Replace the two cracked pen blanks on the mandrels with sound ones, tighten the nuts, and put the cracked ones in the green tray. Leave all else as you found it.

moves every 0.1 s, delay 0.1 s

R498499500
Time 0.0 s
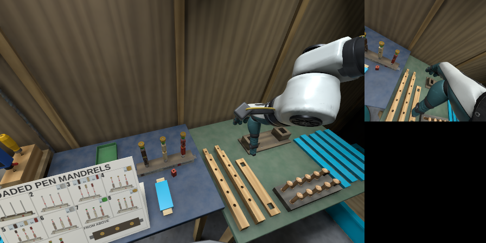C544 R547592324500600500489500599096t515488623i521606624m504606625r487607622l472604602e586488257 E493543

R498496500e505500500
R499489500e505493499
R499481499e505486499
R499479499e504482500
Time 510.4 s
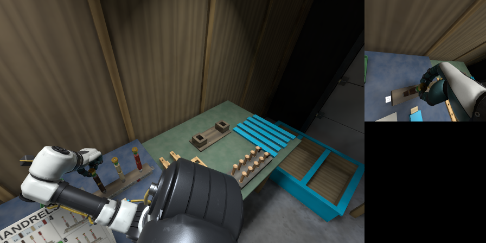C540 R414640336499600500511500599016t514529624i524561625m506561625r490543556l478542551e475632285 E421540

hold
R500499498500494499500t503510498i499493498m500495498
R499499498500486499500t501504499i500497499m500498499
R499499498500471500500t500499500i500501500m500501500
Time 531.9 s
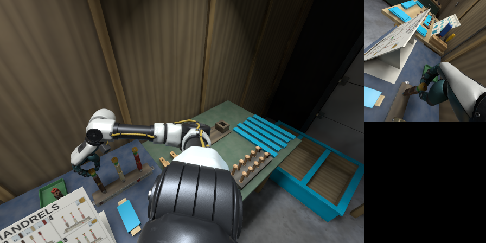C540 R414641336500600500406500465017t514529624i524560626m506561625r490541558l478541553e516598339 E421540

R500499499500544500500
R501499498501546501500m500492497r499501498l500501498
R500499499501548500500
R500499499501550500500
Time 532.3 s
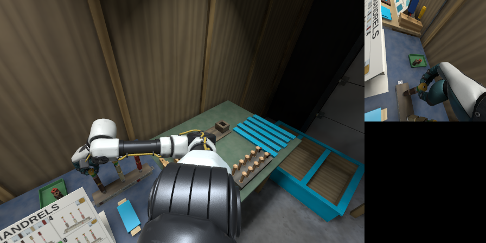C540 R414641336500600500401500516017t514529624i524560626m506561625r490542557l478542552e517608331 E421540

R500499499500551499500
R501499499500552499500
R501499498500554499500
R501499498501555499500
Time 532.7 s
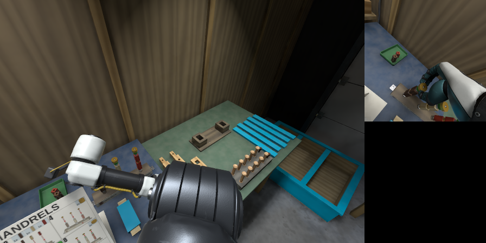C540 R414641337499600499434500575017t515529624i524560626m507561625r490542556l478542551e499631304 E421540

R500499498500556498500
R500498498500551498500
R500498497501533499500
R501498497501515499500
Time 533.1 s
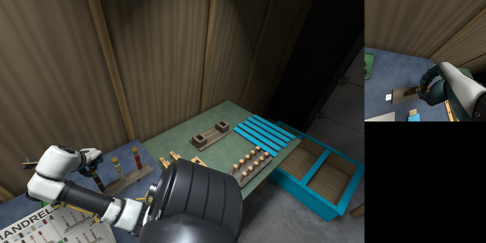C540 R414641337499600500500500600016t515529624i524559626m506561625r490542556l478542551e478633287 E421540

hold
hold
R501498497500499500500t502513497r500501500
R500499497500494500500t501506499i499496499m500496499
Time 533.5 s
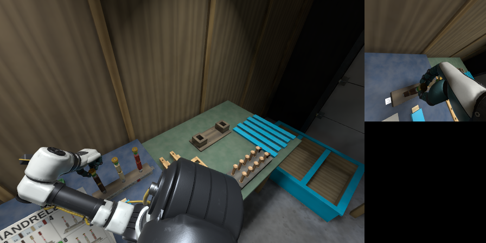C540 R414641336500600501513499599016t515529624i524559626m506561625r490542556l478542551e475632285 E421540

R500499497500486500500t500499500i500501500m500501500r500499500
R501499498499470500500t500498500i500502500m500502500r500499500
R501499498499456500500t500496500i500504500m500504500
R501499499500448500500t500494500i499508499m500506499r500499502l500499502
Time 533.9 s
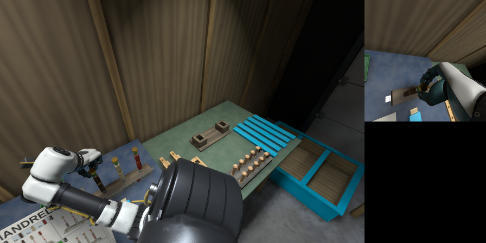C540 R414641337500600500493500600020t516528624i524562626m507563626r490542556l478542551e480634287 E421540

R500498499501447500500t500497500i499508499r500499506l500499503
R500498499501448500500t500501500i500504499l500499504
R500498498500449500500l501499504
R500498497499450500500i500499500r500500502l500500503
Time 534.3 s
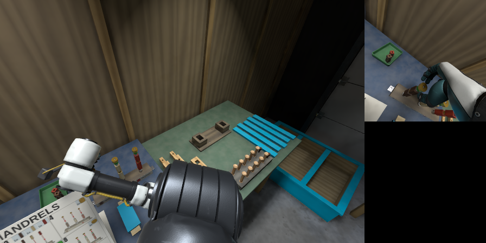C540 R414641337500600501425499566030t515524624i524570625m507569625r490541561l478541555e505627311 E421540

R500498497499450500500i500499500m500499500r500500502l500500502
R500498498499452500500r500500502l500500502
R499498498499454500500r500500502
R499498499499456501500r500500502
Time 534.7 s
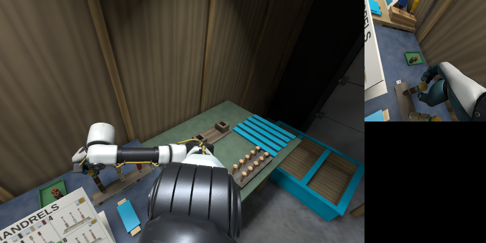C540 R414641336501600501401501512028t515525624i524569625m507568625r490541563l478541557e516608331 E421540

R498498500499456501500l501499501
R498498501499457500500r500500501
R498498500499454500500
R499498499499451500500l500499501
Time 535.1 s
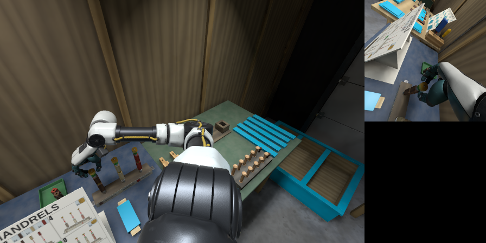C540 R414641336501600501415501448028t515525624i524569625m506568625r490541565l479540559e509601337 E421540

R499498498500448501500
R499498498500447500500
R500498498500459500500
R500497498500478499500
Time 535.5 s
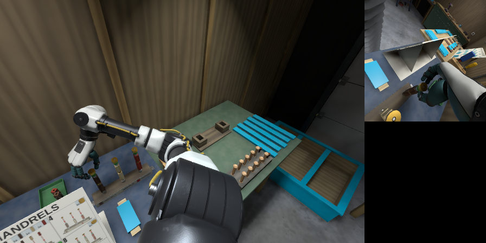C540 R414641336499600500469500405028t515525624i524569625m507568625r490541566l478539560e488609330 E421540

hold
hold
hold
hold
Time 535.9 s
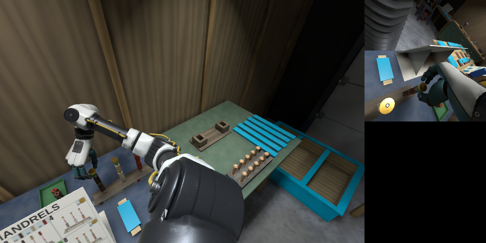C540 R414641336500600500479500402028t515525624i524569625m506568625r490541566l478539560e486609329 E421540

Rt500501500
Rt500505500i500496500m500496500
hold
Rt499505500i500496500m500496500
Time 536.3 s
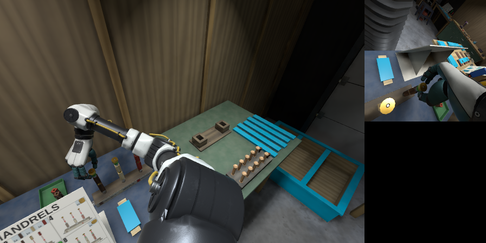C540 R414641336500600500479500402023t516528625i524566625m506566625r490541566l478539560e486609329 E421540

Rt499499500i500496500m500496500
Ri500496500m500496500
Ri500496500m500501500
Ri500495500m500501500
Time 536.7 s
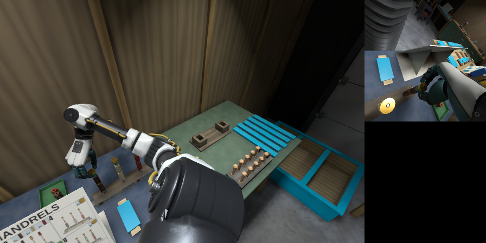C540 R414641336500600500479500402020t515527625i524562625m507563625r490541566l478539560e486609329 E421540

Rt500506499i499499499m500498499
Rt501511498i499497499m500495499r500500498l501501498
Rt501508498i499498499r500500497
R500499499500513500500i499496499l501500497
R500499499500534500500t501508498m499495498r500500497l501500498
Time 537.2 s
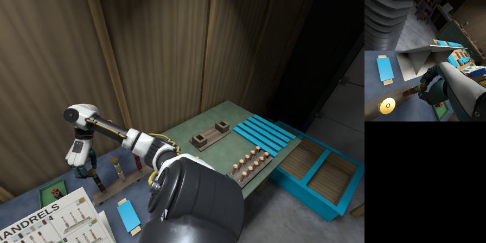C540 R414641336500600500478500403018t515529624i524562625m507562625r490541563l479540558e487609329 E421540

R501499499500548500500t500510498i499495498r500500497l500500498
R502499500500552500500t500511497i499494498m500495498l500500498
R501499499500551501500t501513497i499493498m500493498r500500497l500500498
R500499499500547501500m500492497l500501498
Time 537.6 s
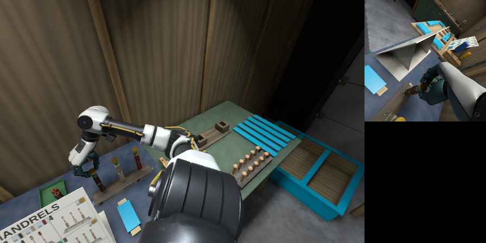C540 R414641336501600500431501428017t514530624i524561625m506562625r490540561l479540555e504604336 E421540

R500499498500545501500t503512497r500501497l500501498
R500499498500543500500l500501498
R500499498500544500500r500501498l500501498
R499499498501545500500
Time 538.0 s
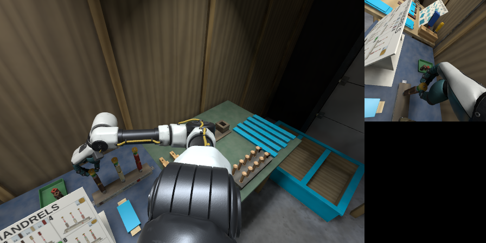C540 R414641336500600500402500482016t513531624i524561625m506562626r490541558l478541553e517598338 E421540

R500499499501547500500
R500499499501549500500r499501499
R500499499501551500500
R499499499500551499500
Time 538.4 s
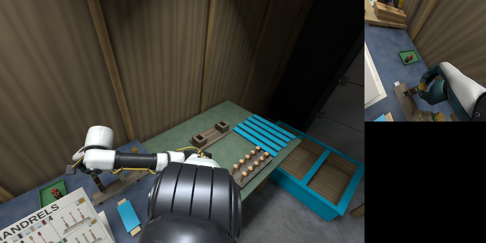C540 R414641336499600500410500543016t514530624i524561625m506562625r490542556l478541551e511620321 E421540

R500499499500553499500
R500499499500555499500
R500499498500556499500
R500499498500555498500
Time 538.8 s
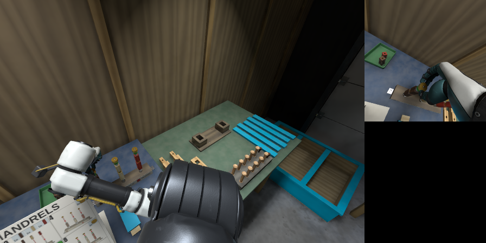C540 R414641337499600499468500595016t514530624i524561625m506561625r489542556l478541551e485634290 E421540

R500498498501540498500
hold
hold
hold
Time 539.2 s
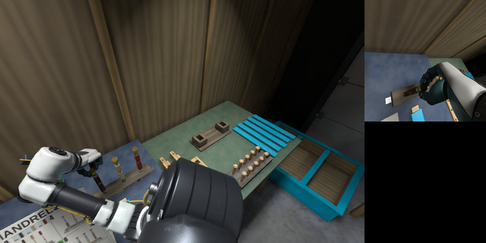C540 R414641337500600500512500599016t514530624i524561625m506562625r489542556l478541551e476633286 E421540

R500499498500495500500t502508498i499496499m500496498
R500499498500487500500t500501500i500499500m500499500
R500499498500470500500t500498500i500502500m500502500
R500499499500456500500t500496500i500504500m500503500
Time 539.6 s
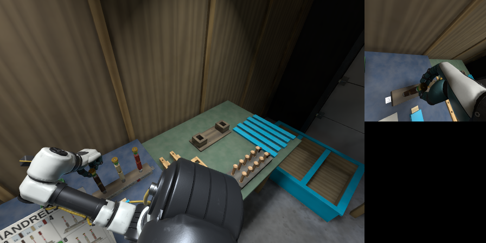C540 R414641337500600500501500600018t514529625i524562626m506563626r489542556l478541551e480634287 E421540

R501499499500448500500t500495500i500506500m500505500r500499501l500499501
R501498499500447500500t500496500i500505500m500505500r501497503l500499504
R501498499500448500500t501499500m500503500r500499506l500499503
R500498498500450500500r500500505l501499506
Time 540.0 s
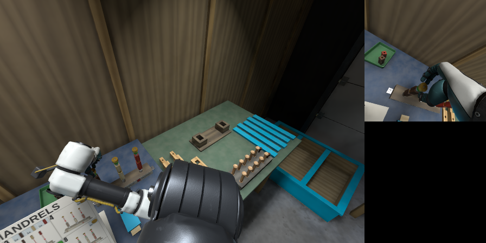C540 R414641337500600501443500582028t514524625i524567626m506568626r490541557l478541553e495633299 E421540

R500498497499451500500r500500503l501499504
R500498497499451500500t500501500r500500502l501499504
R500498498499452500500r500500502
R499498499499454501500r500500502
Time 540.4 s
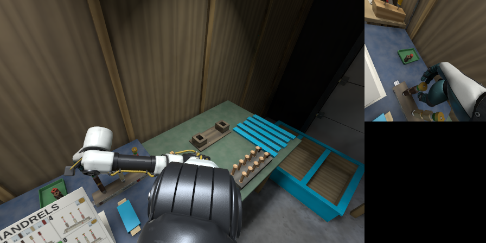C540 R414641336501600501404501528028t515525625i524568625m506569625r490540563l479539558e514615325 E421540

R499498500499455501500r500500502
R498498500499457500500r500500502
R498498500499457500500
R498498499499455500500
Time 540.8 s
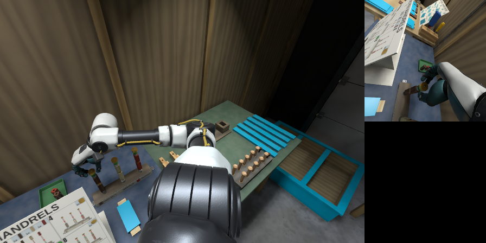C540 R414641336501600501406501467028t515525625i524568625m506569625r490540565l479539560e515598338 E421540

R499498499500451500500
R499498499500448500500
R500499499500447500500
R500498498499459500500
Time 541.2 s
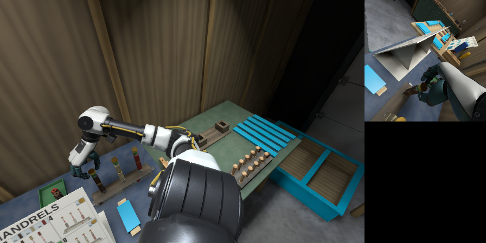C540 R414641336500600501445501417028t515525625i524568625m506569625r490540566l479539560e499606334 E421540

R500498498500479499500
hold
R502498500501499499500
R502498499
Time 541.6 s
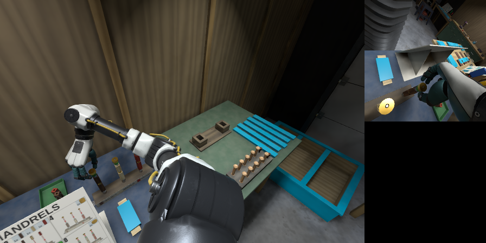C540 R414641336500600500479500402028t515525625i524568625m506569625r490540566l479539560e486609329 E421540

hold
hold
Rt500502500i500498500m500498500
Rt500506500i500494500m500495500
Rm500495500
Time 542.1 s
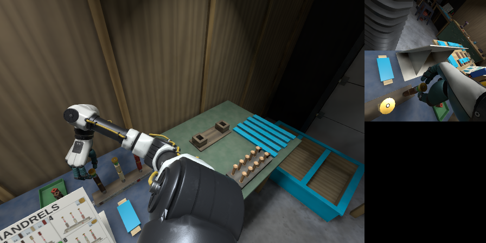C540 R414641336500600500479500402026t515526625i524567626m506567626r490540566l479539560e486609329 E421540

Rt500501500i500494500m500494500
Ri500494500m500494500
Ri499499500m500494500
Rt501507499i499497499m500499499
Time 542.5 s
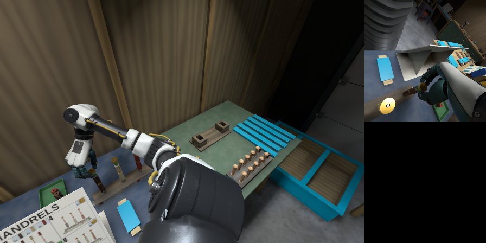C540 R414641336500600500479500402019t515527625i525561626m506561626r490540566l479539560e486609329 E421540

Rt501513497i499496498m500498498r500500498l500501498
Rt502516496i499494498m500496497r500500497l501500497
R500499499500514500500t501512497m500496498r500500497l501500497
R500499499500534500500r500500497l501501497
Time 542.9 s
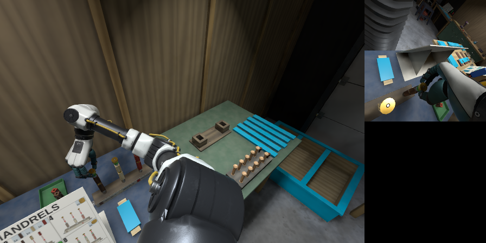C540 R414641336500600500479500402017t515529625i524562626m506561625r490540564l479539558e486609329 E421540

R501499499500549500500r500500497l501500498
R502499499500552501500t502512497m500496498r500500497l500500498
R501499499500550501500t503514496i498492498m499494498r500500497l500500498
R500499499500547501500t504515496i498491497m499493497l500500498
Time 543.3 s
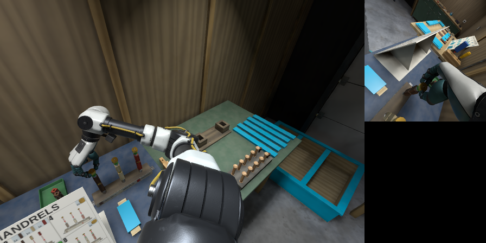C540 R414641336501600500430501428017t513530624i524562626m506562625r490540561l479539555e504604336 E421540

R500499498500544500500t504514496r500501497l500501498
R500499498500543500500
R500499498500544501500l500501499
R500498498501546501500
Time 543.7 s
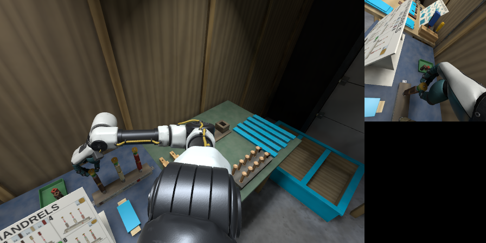C540 R414641336501600500402501481016t513530624i524562626m506561625r490541557l479540552e517599338 E421540

R500498498501548500500r500501499l500501499
R499498499500549500500
R499499499500549500500
R499499499501550499500r499502499
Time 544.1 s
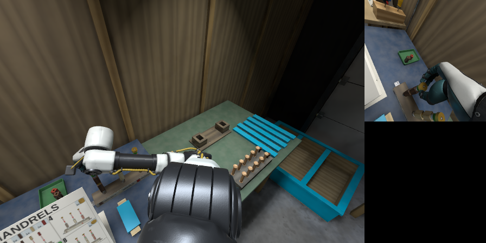C540 R414641336499600499410500543016t514530624i524562626m506561625r490542556l478542551e511620320 E421540

R500498498501553499500
R500498498500555499500
R500499498500557499500
R500498498500555498500
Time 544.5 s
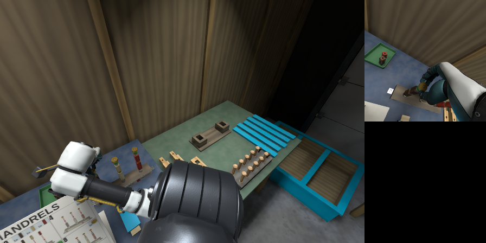C540 R414641337499600500460500591016t513530624i524562626m506561625r490543556l478542551e490634294 E421540

R500498498501539498500
R500498498501518499500
R500498498500505499500
Rt507514496
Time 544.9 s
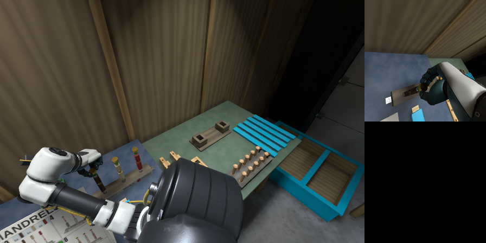C540 R414641337500600500512500599016t511530624i524561625m506562625r490543556l478542551e476633285 E421540

hold
R500498498500498500500t505509498i499495499m500496499
R500498498500493500500t500501500i500499500m500499500
R501498499500483500500t500498500i500501500m500502500
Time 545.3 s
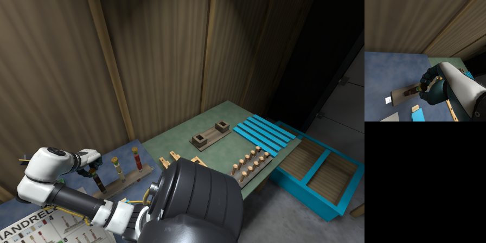C540 R414641336500600500511500599017t512530624i524562626m506562625r490543556l478542551e476633285 E421540

R501499499500470500500t500496500i500503500m500503500
R501499499500459500500t501495500i500506500m500505500r500499501l500499501
R501498499500454500500t502496500i499506499r500499502
R501498499500452501500t502499500i500503500r500498506l501498505
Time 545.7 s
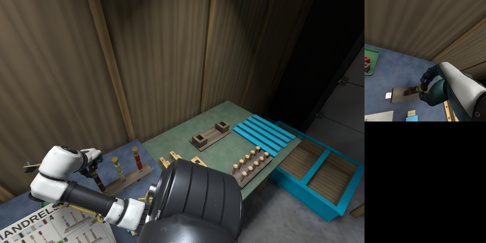C540 R414641337501600500476500597024t512526624i524565626m506566625r490543556l478542551e484634290 E421540

R500498499500453501500t502500500i500501500r500499504l501499503
R500498499500452501500m501501500r500499506l501499505
R500498498500452500500r500499505l500499504
R501498497499460500500
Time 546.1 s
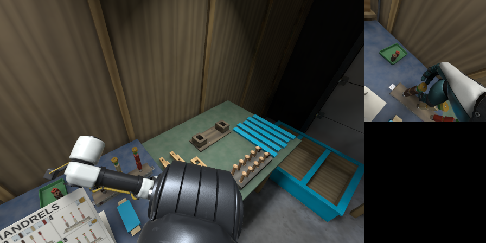C540 R414641337500600501417500556029t514525624i524569626m506568626r490541563l479539557e509624317 E421540

R500498497499476500500r500500502
Rl501500501
hold
hold
